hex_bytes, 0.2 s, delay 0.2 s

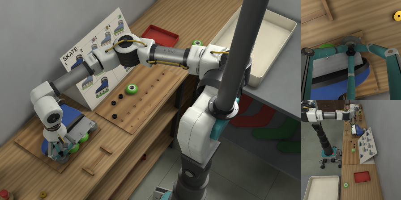R -305 1387 770, 0 100 0, -99 0 -12, 16, tips 0 -14 199, 13 7 199, -12 8 199. Base. Camera 1487, 3 80 60, 100 -4 0

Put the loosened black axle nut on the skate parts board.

7FE7FA7CA81B8027FBFE68007D681683D81E8187CC822819800800800
